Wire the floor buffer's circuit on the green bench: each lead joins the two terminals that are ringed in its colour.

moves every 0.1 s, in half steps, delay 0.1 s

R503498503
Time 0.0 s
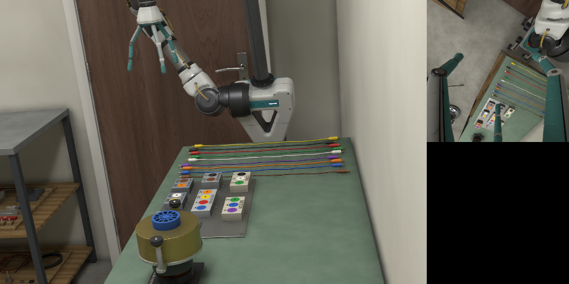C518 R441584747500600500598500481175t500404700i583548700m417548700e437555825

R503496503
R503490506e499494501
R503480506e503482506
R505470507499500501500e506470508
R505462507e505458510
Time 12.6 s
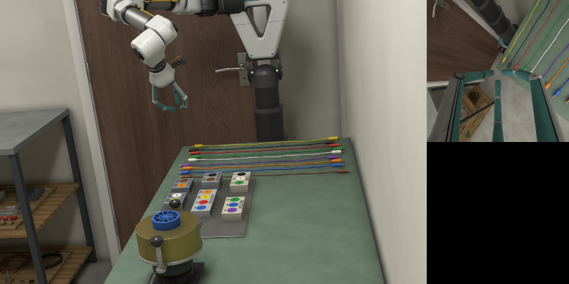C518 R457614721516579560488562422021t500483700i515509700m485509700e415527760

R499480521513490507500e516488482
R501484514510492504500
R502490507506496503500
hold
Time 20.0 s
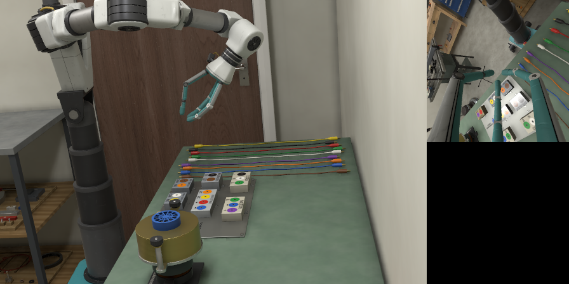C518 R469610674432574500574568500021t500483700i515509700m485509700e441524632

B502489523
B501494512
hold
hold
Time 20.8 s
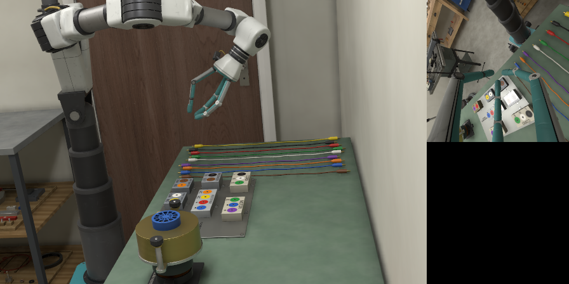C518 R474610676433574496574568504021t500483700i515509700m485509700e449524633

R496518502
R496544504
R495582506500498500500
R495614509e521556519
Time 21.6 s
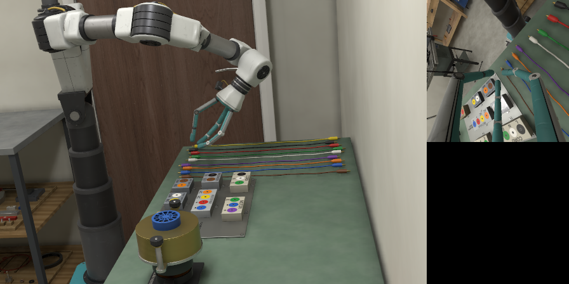C518 R473636677432573495573568506021t500483700i515509700m485509700e454536637

R499562504498500520500
R497540506499500516500
R496520504499500510500
hold
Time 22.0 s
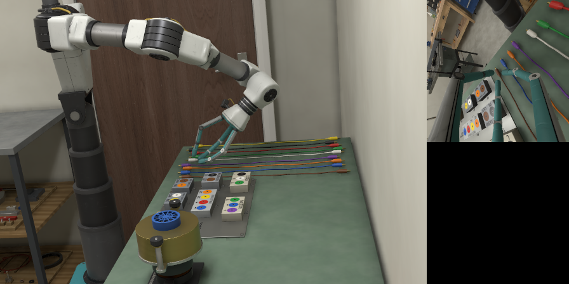C518 R472647678424565494565576505021t500483700i515509700m485509700e458548645

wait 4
R499498501
R500498500
hold
hold
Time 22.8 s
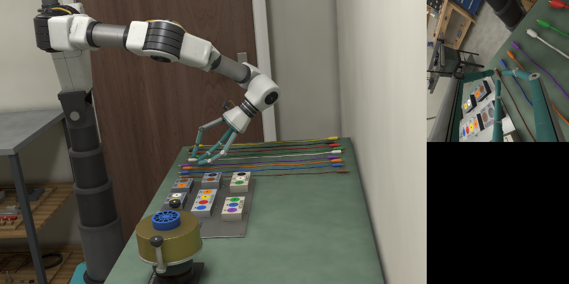C518 R472647678424564494564577505021t500483700i515509700m485509700e459549647

hold
R484510494
R467524486500498500500e489504485
R449542475500496500500
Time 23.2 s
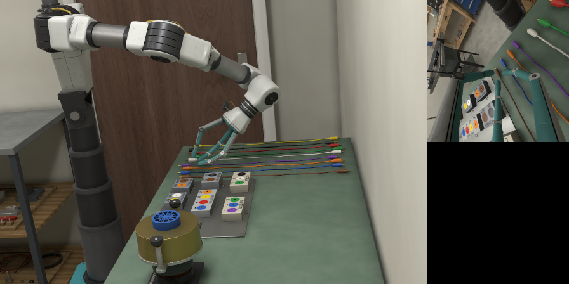C518 R471648677424564494564577505021t500483700i515509700m485509700e459550647

R445548474
R458548480
R474540490
R489524498
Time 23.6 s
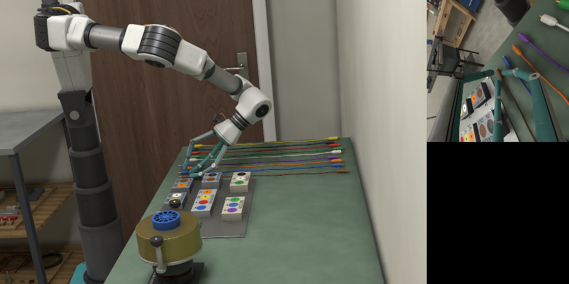C518 R464656673424564493564577506021t500483700i515509700m485509700e456552642

hold
hold
R496504502i501505501m499505501
Ri501506501m499506501
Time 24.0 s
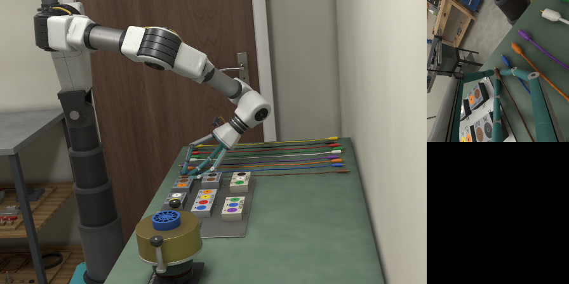C518 R463658673424564493564577506018t500483700i514504699m486505699e456553642

Ri502507501m498507501
Ri502508502m498508502
Rt500501500i484496496m515495496
Rm516496496
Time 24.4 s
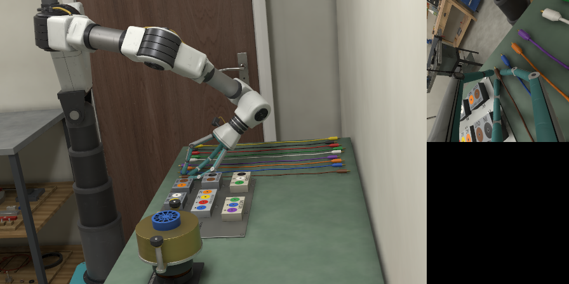C518 R463658672424564493564577506018t500483700i514505698m486505698e456554642

Ri487497496m513497496
Ri491501498m510501498
Ri491502498m510502498
hold
hold
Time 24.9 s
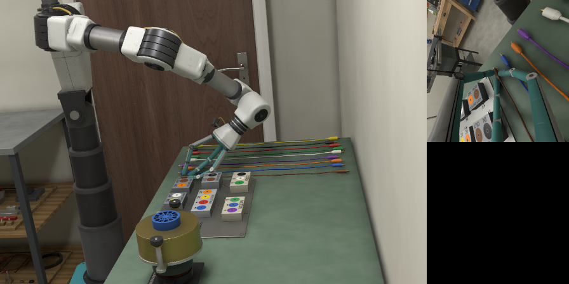C518 R463659672424564493564577506011t500484700i510502698m490502698e456554642

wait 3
R497490503
R497482503
R497472503
R499466501
R499468501
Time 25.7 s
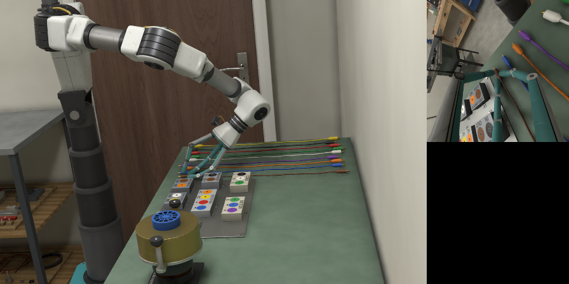C518 R463657673424564493564577506012t500484700i510504698m491504698e456553642

R499472501
R497482503
hold
hold
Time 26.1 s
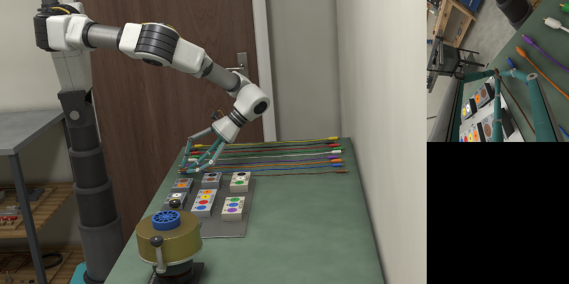C518 R463652672424564493564577506012t500484700i510504698m491504698e455550640

R499496501
hold
hold
R499478499500496500500e501486499
R501458496500488500500e501470499
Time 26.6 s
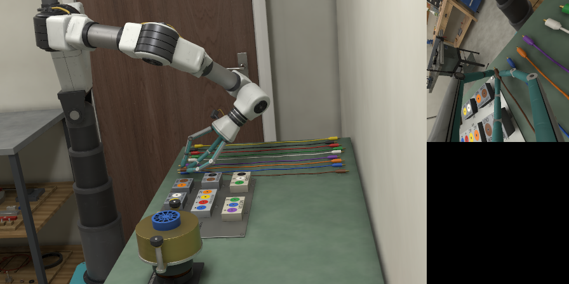C518 R463652672424564493564577506012t500484700i510504698m491504698e455550640

R505440494500468500500
R504434496500448500500
R504436496500430500500
R504438493499422499500
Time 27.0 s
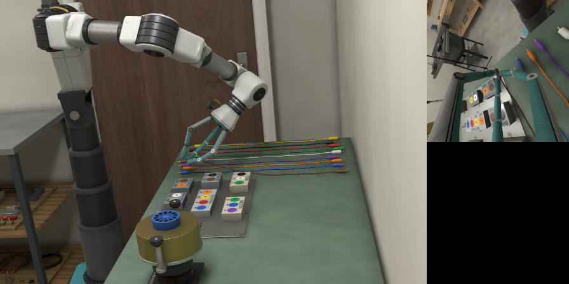C518 R464643670427564478561577519012t500484700i510504698m491504698e456544641

R505440486499418499500e512454519
R508440477500422500500
R519432455501436499500
R527428435507456493500
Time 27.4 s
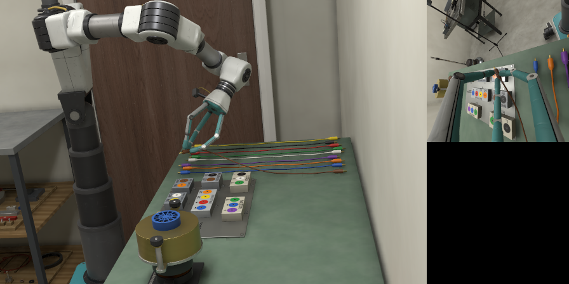C518 R467633665445565448547576545012t500484700i510504698m491504698e458536644

R528434428520476475500
R517450434538490456500
R509464446552496444500
R502474453557496438500
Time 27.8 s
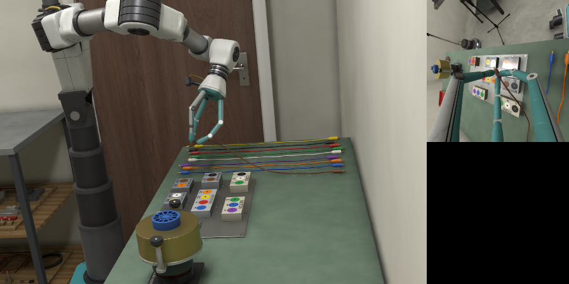C518 R473624654464579450550561561012t500484700i510504698m491505698e448528630

R500484459558494437500
R500490462560492435500
R501500463560492435500
R499508463561490437500
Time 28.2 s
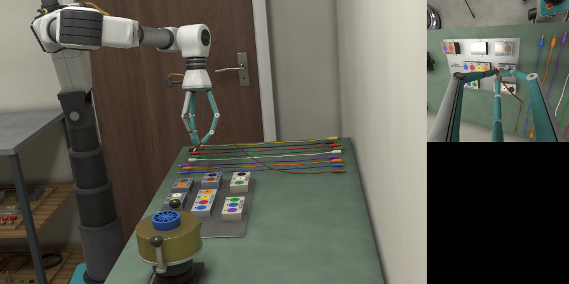C518 R476624648498598482562515577012t500484700i510504698m491505698e415530604

R497520468561488437500
R495530470558486437500
R495538476557486438500
R495546479551486441500
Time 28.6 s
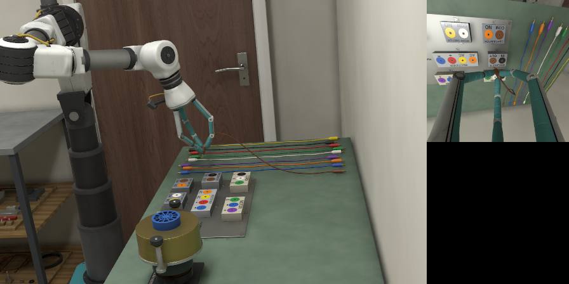C518 R478627645533593518553466578012t500484700i510504698m491505698e376543595

R496560483536492457500e414508511
R498570490520496472500e476488502
R500564497e517480496
R500552503e527484495
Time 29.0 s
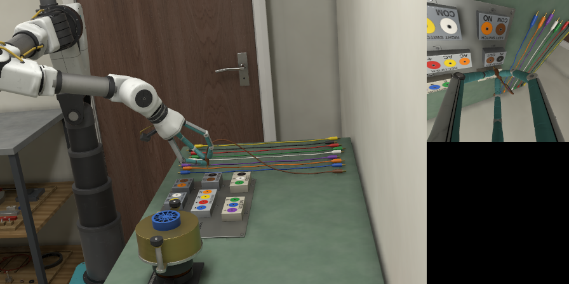C518 R479637644552577537538440571012t500484700i510504698m491505698e358546596

R499528504
R497512506
hold
hold
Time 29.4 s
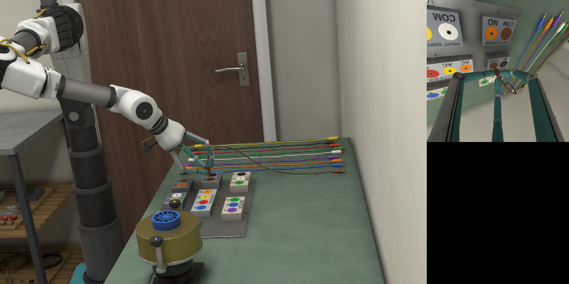C518 R479642644552576538538440570012t500484700i510504698m491505698e361544596

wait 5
R500498506
R499498507
hold
hold
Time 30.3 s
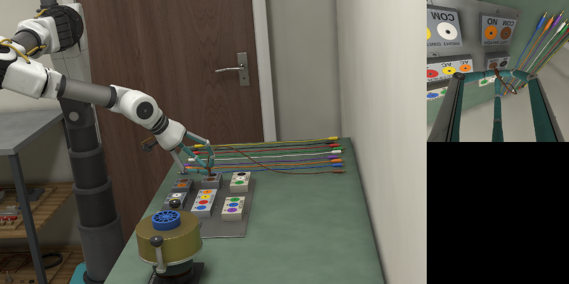C518 R479642644552576538538440570012t500484700i510504698m491505698e361544596

hold
R499504501503500500500
R500510503506498500500
R501512501
R503508506
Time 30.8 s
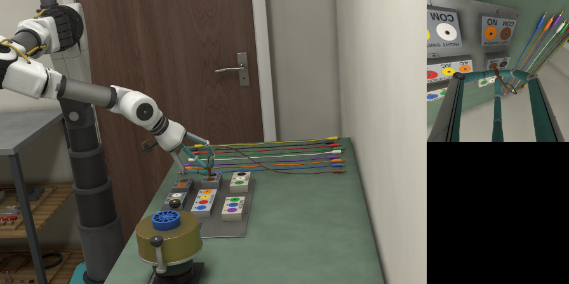C518 R479642644552576539537439570012t500484700i510504698m491505698e362544596

R503504506
R503504506
R500506503
R497508503e510494498
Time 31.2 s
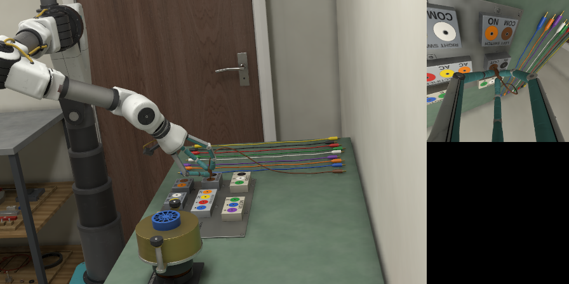C518 R480644644552575540537438569012t500484700i510504698m491505698e364544595

R494508503
R494508503
R497506503
hold
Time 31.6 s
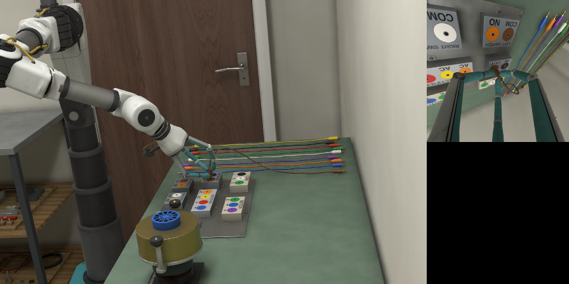C518 R480645644552575540537438569013t500484700i509506698m490506699e365543595

hold
hold
R497504506
R500506506
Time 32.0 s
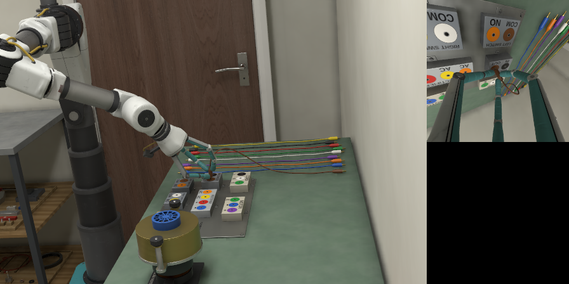C518 R480645644552575540537438569013t500484700i509506698m490507699e365543595

R499506504
R500506500
R496506499
R493506502
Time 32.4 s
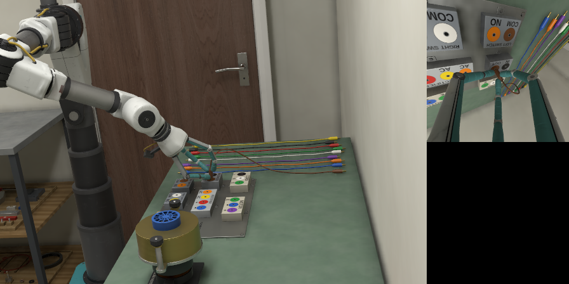C518 R480646644552575540537438569014t500484700i509507698m490507699e365543595

R492506506
R493506507
R496508507
R499508504
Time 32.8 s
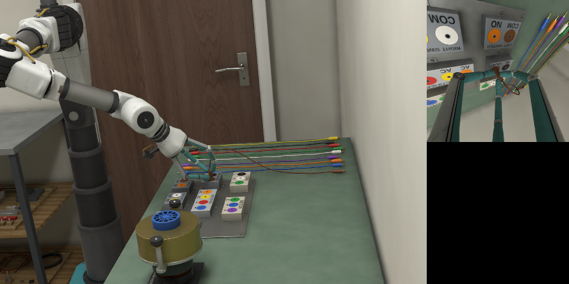C518 R479646644553575540537437569014t500484700i509507698m490508699e365543595

R500508503
R499508501
R497502503
R499498504
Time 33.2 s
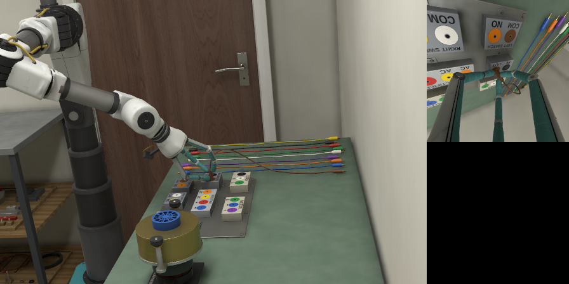C518 R480646644553575540536437569015t500484700i509508698m489509699e365543595

hold
hold
R499500504500500500500
hold
hold
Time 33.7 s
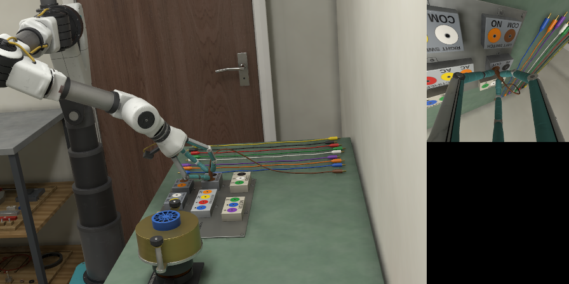C518 R480646644552575540537438569014t500484700i510507699m490508699e365543595

hold
R499496507491504516500t500503499i500499500m501498500
R502492510480506531500t500507498i494496498m506495498
R508486515468508547500t500512496i488492495m513491495
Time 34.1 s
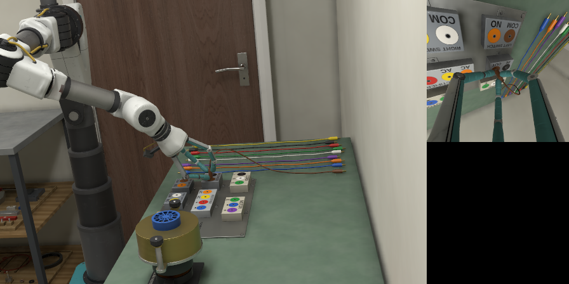C518 R479646644550578538540440570013t500486699i510506699m489507699e365543595

R515484516461510554500t500512496i484491494m517490493
R519482520457510558500t500495502i502502502m499502501
R521484519457508558500t500491503i503505502
R519484520461504554500t500492503i504506502m497507502
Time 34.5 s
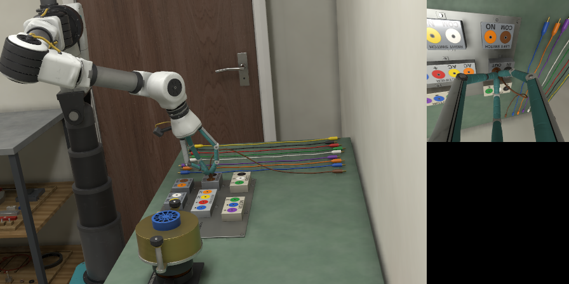C518 R480645645524595518557471577006t500491698i509503699m490503699e381543595

R518484519469502545500i503505501m498505501
R511488515479500529500i501502500
R503490508i499499500m500499500
R497494503496500504500
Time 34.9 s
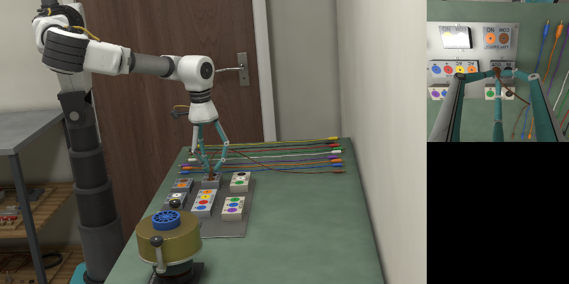C518 R481644646501600501562499579016t500486700i513508700m488509700e405542600

hold
hold
hold
hold
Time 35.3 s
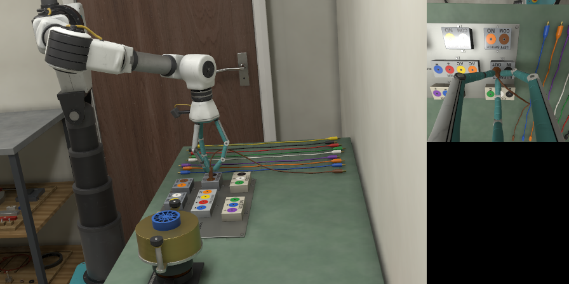C518 R481644646500600500562500579014t500486700i511507700m488507700e407542600

hold
hold
hold
R497498500
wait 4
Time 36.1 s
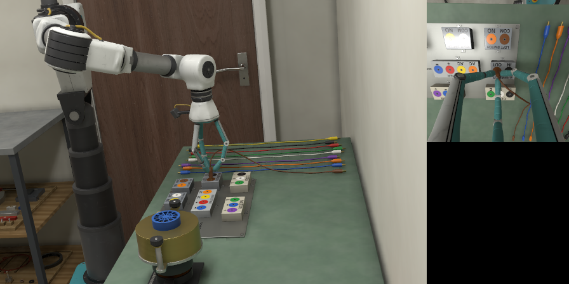C518 R481644646500600500562500579014t500486700i511507700m488507700e406542600

Rt500505500i495497500m505497500
hold
Rt500505500i495497500m505497500
Rt500502499i497498498m503498498
Rt500507497i490494495m509494495
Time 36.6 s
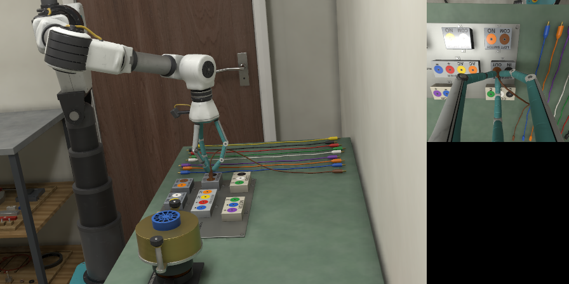C518 R481644646500600500562500579008t500490700i509505701m491505701e406542600

Rt500512495i484491492m516491492
Rt500514495i481489492m519490492
Rt500513495i482490492
hold
R497500503
hold
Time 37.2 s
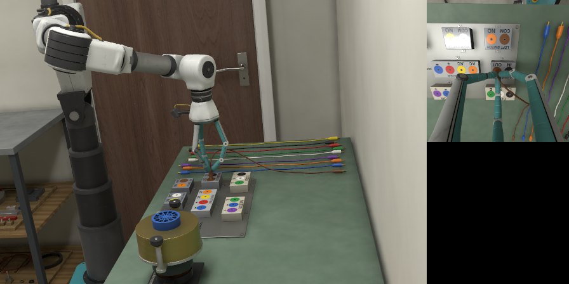C518 R481644646500600500562500579004t500492699i507504699m492505699e406542600

hold
R496502502
R493506499
R491510498
R491514498
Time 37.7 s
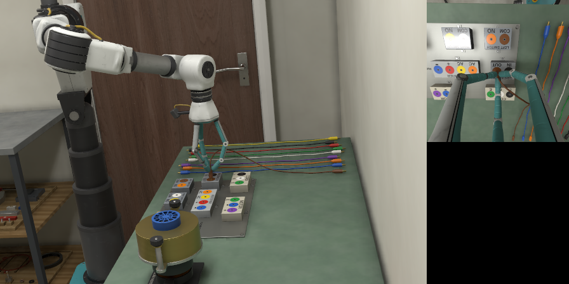C518 R481644646500600500562500579004t500492698i507504699m492505699e406542600

R493518499
R494520500
R494522500
hold
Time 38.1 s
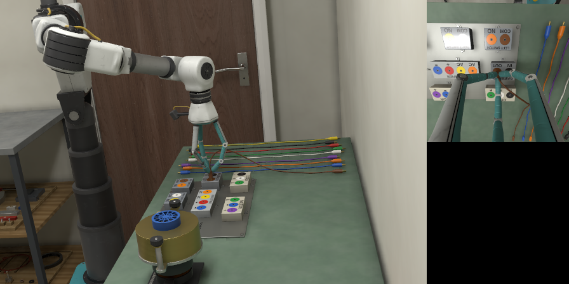C518 R481645646501600500562499579004t500492698i508504699m492505699e406542600

R492520500
hold
hold
R494516500
